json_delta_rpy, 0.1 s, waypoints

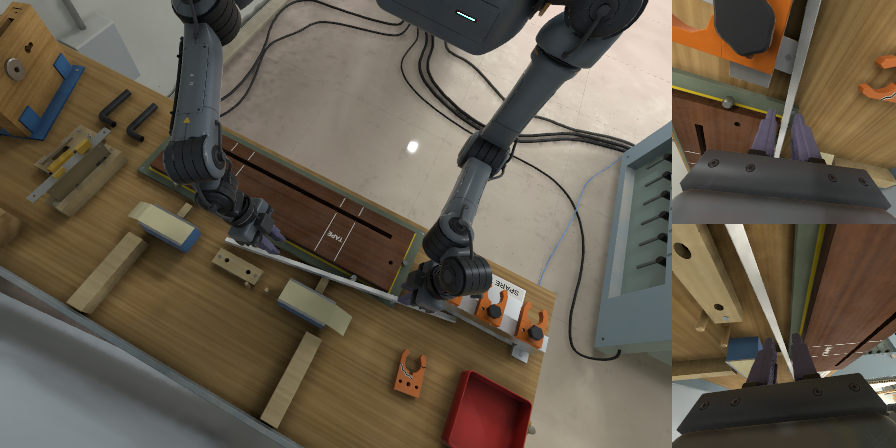R 547 -61 59, -11 50 -86, -97 -23 0, 24. L 476 259 53, 6 -20 -98, 98 22 1, 24. Base. Camera 760 137 812, -41 -13 -90, -52 85 11

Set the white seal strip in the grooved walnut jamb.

{"right": {"position": {"x": 7.3, "y": 13.0, "z": -4.2}, "rotation": {"roll": 0.6, "pitch": 0.5, "yaw": 0.4}}, "left": {"position": {"x": 4.5, "y": 4.4, "z": -4.5}, "rotation": {"roll": -0.4, "pitch": 1.0, "yaw": 0.4}}, "base": {"forward": 0.0, "left": 0.2, "turn_left": 0.0}}
